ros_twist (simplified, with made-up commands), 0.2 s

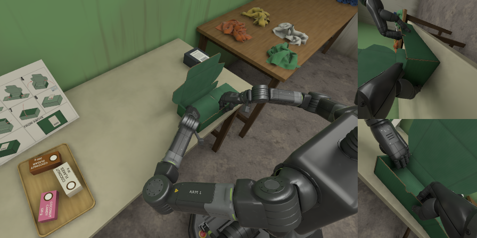R 469 -109 833, 9 5 -99, 90 42 10, 0, tips 16 38 124, 22 51 126, 3 46 124, -13 47 122, -28 49 110. L 532 80 803, 58 7 -81, -17 98 -3, 3, tips 14 -45 122, 21 -63 124, 5 -64 125, -12 -65 121, -28 -65 109. Base. Camera 62 534 1644, 46 -40 -79, -55 -83 10

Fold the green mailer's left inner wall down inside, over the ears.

right_twist: {linear: {x: -0.001, y: -0.001, z: -0.003}, angular: {x: 0.00, y: 0.00, z: 0.00}}
right_gripper: {position: 0.000}
right_thumb: {thumb_x: 0.000, thumb_y: 0.000, thumb_z: 0.000}
right_index: {index_x: 0.000, index_y: 0.000, index_z: 0.000}
right_middle: {middle_x: 0.000, middle_y: 0.000, middle_z: 0.000}
right_ring: {ring_x: 0.000, ring_y: 0.000, ring_z: 0.000}
right_little: {little_x: 0.000, little_y: 0.000, little_z: 0.000}
left_twist: {linear: {x: 0.000, y: -0.001, z: -0.008}, angular: {x: 0.00, y: 0.00, z: 0.00}}
left_gripper: {position: 0.000}
left_thumb: {thumb_x: 0.005, thumb_y: -0.004, thumb_z: -0.008}
left_index: {index_x: 0.000, index_y: 0.000, index_z: 0.000}
left_middle: {middle_x: 0.000, middle_y: 0.000, middle_z: 0.000}
left_ring: {ring_x: 0.000, ring_y: 0.000, ring_z: 0.000}
left_little: {little_x: 0.000, little_y: 0.000, little_z: 0.000}
cmd_vel: {linear: {x: 0.000, y: 0.000}, angular: {z: 0.00}}
